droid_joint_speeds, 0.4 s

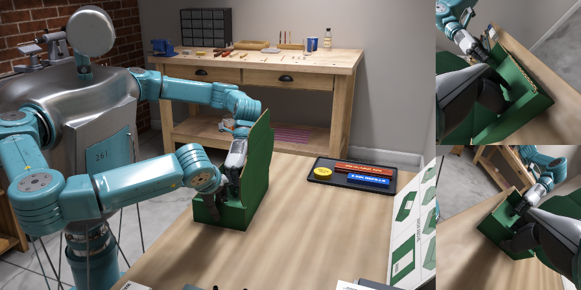R joints 95 39 -81 89 112 -62 -52, 544 -97 37, 7 9 -99, -6 99 8, 1, tips 16 37 124, 16 60 124, 6 46 60. L joints 88 34 -74 95 92 -63 -32, 532 59 18, 10 -1 -100, -6 100 -1, 18, tips 14 -25 124, 15 -71 125, 6 -44 74. Torso joints 201. Base. Camera 884 -814 563, -39 83 -40, 91 41 -4

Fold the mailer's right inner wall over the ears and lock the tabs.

[0.00, 0.00, 0.00, 0.00, 0.00, 0.00, 0.00, 1.00, 0.000, 0.000, 0.000, 0.000, 0.000, 0.000, 0.000, 0.000, 0.000, 0.00, 0.00, 0.00, 0.00, 0.00, 0.00, 0.00, 0.83, 0.007, 0.009, 0.001, 0.000, -0.003, 0.001, 0.000, 0.000, 0.000, 0.000, 0.000, 0.000, 0.000]
